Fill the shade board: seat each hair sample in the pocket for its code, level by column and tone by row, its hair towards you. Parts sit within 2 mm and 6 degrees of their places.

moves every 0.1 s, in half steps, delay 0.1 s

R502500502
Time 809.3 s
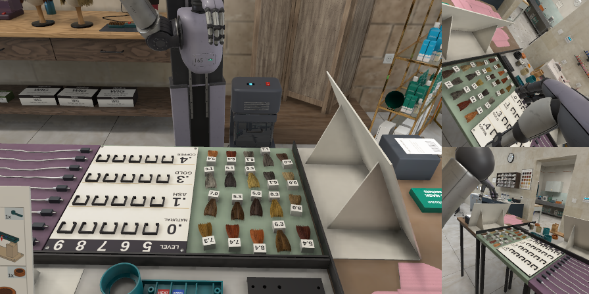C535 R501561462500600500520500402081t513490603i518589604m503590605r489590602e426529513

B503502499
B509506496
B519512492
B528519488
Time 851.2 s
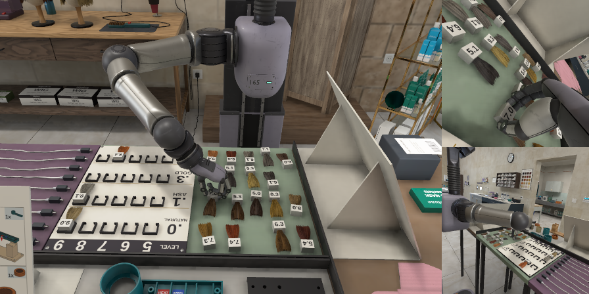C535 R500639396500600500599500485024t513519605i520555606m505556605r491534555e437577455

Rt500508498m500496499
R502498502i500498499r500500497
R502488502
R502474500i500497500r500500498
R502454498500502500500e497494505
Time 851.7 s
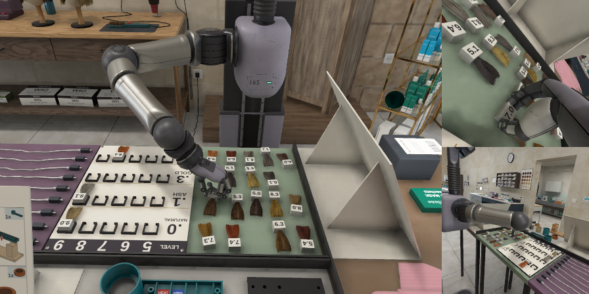C535 R500639396500600500599500485022t513521604i520556605m505556605r491534552e437577456

R501438494500506500500
R499430480500520500500t501506499i499497499r500501499
R493434463500534500500
R485450437500558500500
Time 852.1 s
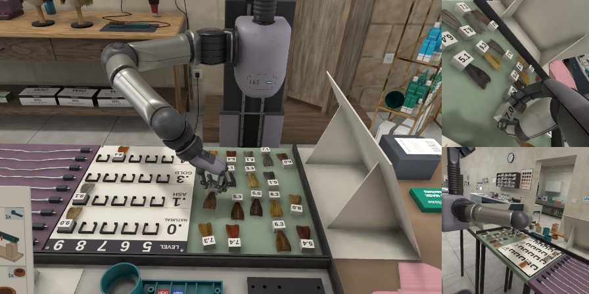C535 R500630394500600500598500480022t513521604i520556605m505556605r491534551e436575456

R476468416500576500500
R462484400500594500500
R449492394500602500500e512482484
R437496396498608500500e514484482
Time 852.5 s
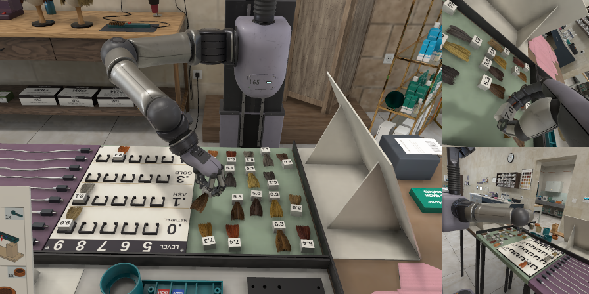C535 R496626382500600501583501444022t513521604i520556605m505556605r491535550e438571455

R426496401498610500500e515486480
R417498411498612500500
R408496422498612500500
R402498435498612500500
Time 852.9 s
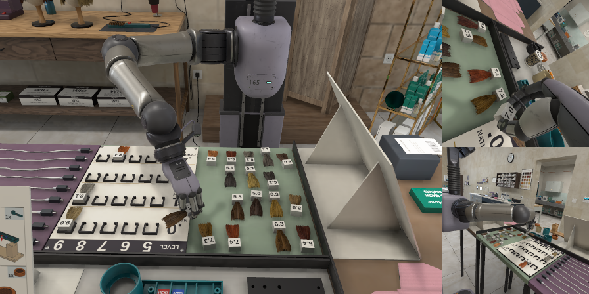C535 R485626367500600501540501408022t513521604i520556605m505556605r491535550e440569452

R398496448498614502500
R395498460498614502500e519492477
R395496474498614502500
R397498488498614502500
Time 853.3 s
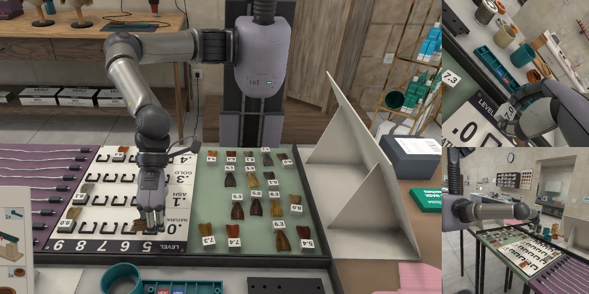C535 R469625359500600501482501402022t513521604i520556605m505556605r491535550e443567448

R399498502498614502500
R407498513498612502500
R415498524500612502500e521500479
R426502535500612502500e523506475
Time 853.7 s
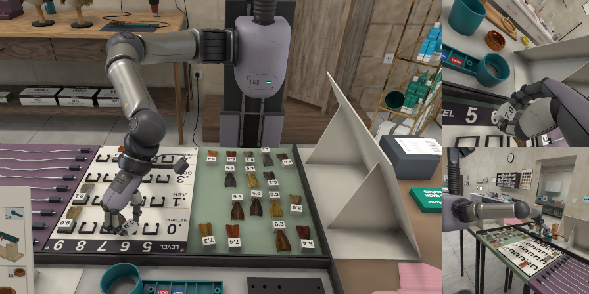C535 R454626358500600501430501428022t513521604i520556605m505555605r491535550e446566445

R435508543500610500500
R450518545500600502500
R464528543500586502500
R479530535500566502500
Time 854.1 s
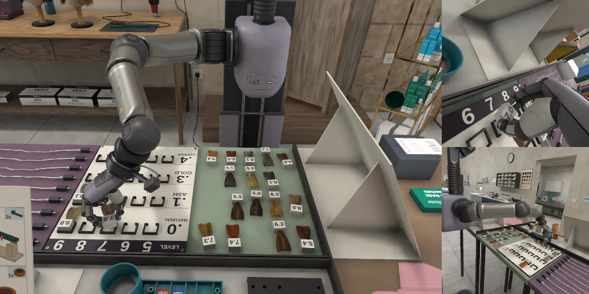C535 R444627364501600501403501477022t513521604i520556605m505555605r491535550e449567442

R487526526500546502500
R494518517
hold
R501502504500504500500
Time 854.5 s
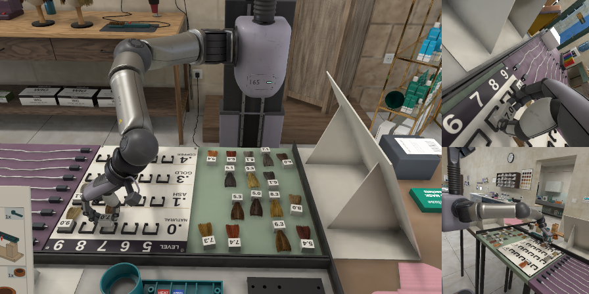C535 R442631368500600501400500501022t513521604i520556605m505555605r491535550e450569440

R502500502500502500500
hold
R502498502
R502500502
R502506502500498500500t499506499m500497499r500501499
